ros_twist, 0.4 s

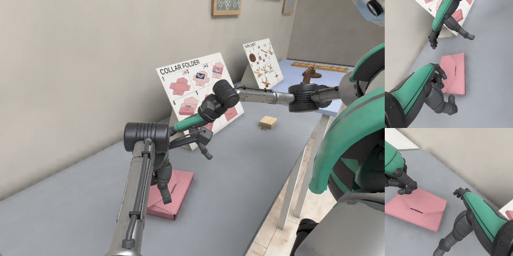R 495 -7 899, -5 20 -98, 96 27 0, 96, tips 15 -34 109, 21 127 109, 4 128 110, -13 129 106, -30 122 87. L 431 144 899, -13 -1 -99, -75 66 9, 30, tips 16 -16 107, 16 -78 108, 6 -43 74, -10 -40 66, -21 -39 59. Base. Camera 134 456 1289, 51 -73 -46, -81 -58 1

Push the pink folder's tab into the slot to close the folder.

right_twist: {linear: {x: -0.044, y: -0.074, z: 0.065}, angular: {x: 0.00, y: 0.01, z: 0.02}}
right_gripper: {position: 0.096}
right_thumb: {thumb_x: 0.000, thumb_y: 0.000, thumb_z: 0.000}
right_index: {index_x: 0.000, index_y: 0.000, index_z: 0.000}
right_middle: {middle_x: 0.000, middle_y: 0.000, middle_z: 0.000}
right_ring: {ring_x: 0.000, ring_y: 0.000, ring_z: 0.000}
right_little: {little_x: 0.000, little_y: 0.000, little_z: 0.000}
left_twist: {linear: {x: -0.062, y: 0.084, z: 0.063}, angular: {x: 0.00, y: 0.00, z: 0.00}}
left_gripper: {position: 0.030}
left_thumb: {thumb_x: 0.000, thumb_y: 0.000, thumb_z: 0.000}
left_index: {index_x: 0.000, index_y: 0.000, index_z: 0.000}
left_middle: {middle_x: 0.000, middle_y: 0.000, middle_z: 0.000}
left_ring: {ring_x: 0.000, ring_y: 0.000, ring_z: 0.000}
left_little: {little_x: 0.000, little_y: 0.000, little_z: 0.000}
cmd_vel: {linear: {x: 0.000, y: 0.000}, angular: {z: 0.000}}
